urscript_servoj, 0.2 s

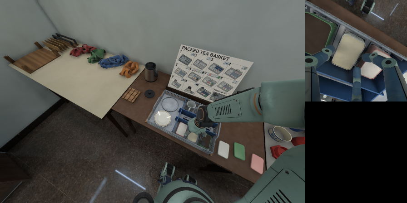R joints -20 19 133 -8 21 -61, 305 120 62, 0 0 -100, 2 100 0, 55, tips 0 -60 149, 20 12 147, -18 13 146. Torso joints 263. Base. Head 28 58. Camera 35 243 698, 47 25 -85, 48 -88 0
servoj([-0.3498, 0.3242, 2.3265, -0.1462, 0.3601, -1.0690])
rq_move(157)
set_thumb([0.000, -0.060, 0.149])
set_index([0.020, 0.012, 0.147])
set_middle([-0.018, 0.013, 0.146])
set_torso([0.263])
set_base([0.000, 0.000, 0.0000])
set_head([0.4952, 1.0071])

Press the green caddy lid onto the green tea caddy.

servoj([-0.2847, 0.2318, 2.3312, -0.0993, 0.4433, -1.1895])
rq_move(154)
set_thumb([0.000, -0.059, 0.149])
set_index([0.021, 0.013, 0.146])
set_middle([-0.020, 0.014, 0.146])
